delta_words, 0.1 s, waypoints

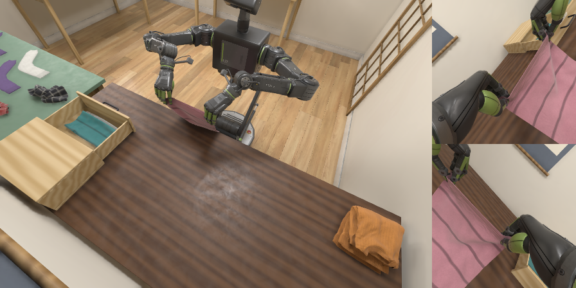R -191 658 685, -2 97 -22, -12 -22 -97, 0, tips 12 50 123, 23 52 126, 2 54 127, -12 47 121, -28 49 110. L 0 654 578, -20 97 -12, 83 23 51, 0, tips 14 -41 121, 21 -47 125, 4 -45 125, -13 -46 122, -27 -48 109. Base. Camera 886, 4 83 56, 100 -5 0

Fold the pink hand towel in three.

R left 15 down 26 near 27 tipnear 2t509535477i495475487m503484492l500500500 L left 15 down 26 near 27 tipnear 2 tipleft 2t507470483i496522487m501510494r500499500l500499500 B500500500
